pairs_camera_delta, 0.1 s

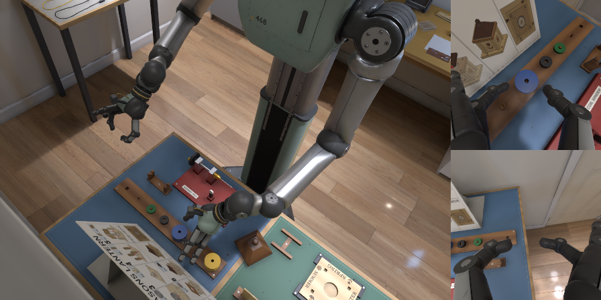R -353 -49 1071, -56 80 22, -71 -60 37, 41, tips 0 -31 129, 23 102 129, 0 29 130, -23 102 129. L -121 248 1037, -71 43 56, -1 -80 60, 57, tips 0 38 145, 23 -102 129, 0 -37 146, -23 -100 132. Base. Camera 1847, 9 -60 -79

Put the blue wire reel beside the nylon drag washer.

R: position x=+0 y=+0 z=+0 grip=+1 thumb thumb_x=+0 thumb_y=+0 thumb_z=+0 index index_x=+0 index_y=+1 index_z=+0 middle middle_x=+0 middle_y=+1 middle_z=+0 ring ring_x=+0 ring_y=+1 ring_z=+0 | L: position x=-12 y=+9 z=+13 rotation rx=+0.0 ry=+0.0 rz=+0.0 grip=+1 thumb thumb_x=+0 thumb_y=+0 thumb_z=+1 index index_x=+0 index_y=+0 index_z=+0 middle middle_x=+0 middle_y=-1 middle_z=+0 ring ring_x=+0 ring_y=-3 ring_z=-3 | base forward=+0 left=+0 turn_left=+0.0
